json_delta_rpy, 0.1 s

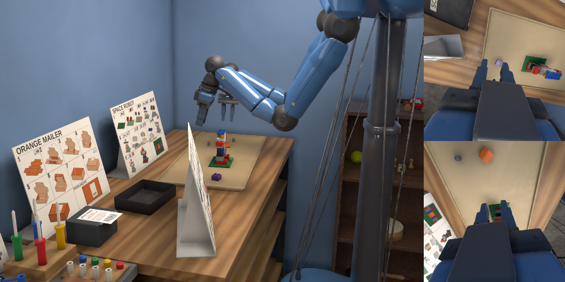R 514 -315 181, 6 -1 -100, -100 1 -6, 28. L 566 102 267, 25 -6 -97, -4 -100 5, 30. Base. Camera 251 1839 706, 15 -95 -28, -99 -15 0

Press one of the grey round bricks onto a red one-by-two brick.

{"right": {"position": {"x": -1.8, "y": -22.8, "z": -13.4}, "rotation": {"roll": -0.2, "pitch": 0.8, "yaw": 0.4}}}
